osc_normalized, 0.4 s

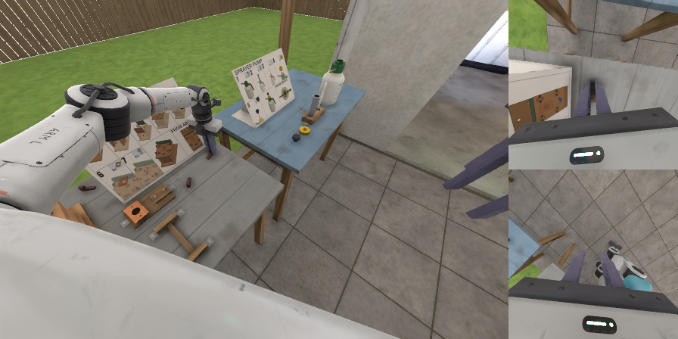R 369 -264 327, 0 0 -100, -95 -32 0, 40. L 606 364 16, 0 0 -100, -12 -99 0, 11. Base. Head 17 52. Camera 142 22 565, 59 18 -78, 29 -96 0

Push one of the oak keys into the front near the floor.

[0.000, 0.000, 0.000, 0.000, 0.000, 0.000, 0.37, -0.044, -0.006, 0.113, -0.010, -0.017, -0.041, 1.00, 0.000, 0.000, 0.000, 0.000, 0.000]
